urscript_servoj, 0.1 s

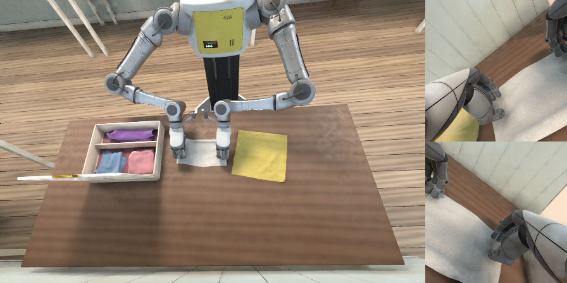R joints 32 55 -66 125 3 -75 85, 568 -217 20, 17 -1 -99, 98 -5 17, 26, tips 15 31 134, 25 72 135, 6 73 135, -11 73 131. L joints 63 29 -94 112 12 -85 106, 580 -22 20, 17 -1 -98, -98 5 -17, 28, tips 15 -28 134, 25 -72 135, 6 -73 135, -11 -73 131. Torso joints 714. Base. Camera 997 13 999, -44 -7 -89, 1 100 -9
servoj([0.5525, 0.9675, -1.1494, 2.1750, 0.0447, -1.3017, 1.4920]) # right
rq_move(191) # right
set_thumb([0.015, 0.031, 0.134]) # right
set_index([0.025, 0.072, 0.135]) # right
set_middle([0.006, 0.073, 0.135]) # right
set_ring([-0.011, 0.073, 0.131]) # right
servoj([1.0973, 0.5138, -1.6371, 1.9539, 0.2079, -1.4799, 1.8583]) # left
rq_move(186) # left
set_thumb([0.015, -0.028, 0.134]) # left
set_index([0.025, -0.072, 0.135]) # left
set_middle([0.006, -0.073, 0.135]) # left
set_ring([-0.011, -0.073, 0.131]) # left
set_torso([0.714])
set_base([0.000, 0.000, 0.0000])

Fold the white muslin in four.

servoj([0.5517, 0.9662, -1.1500, 2.1748, 0.0428, -1.3019, 1.4924]) # right
rq_move(172) # right
set_thumb([0.014, 0.023, 0.135]) # right
set_index([0.025, 0.073, 0.135]) # right
set_ring([-0.011, 0.074, 0.131]) # right
servoj([1.0955, 0.5130, -1.6394, 1.9511, 0.2045, -1.4776, 1.8591]) # left
rq_move(170) # left
set_thumb([0.014, -0.022, 0.134]) # left
set_index([0.025, -0.073, 0.135]) # left
set_ring([-0.011, -0.074, 0.131]) # left
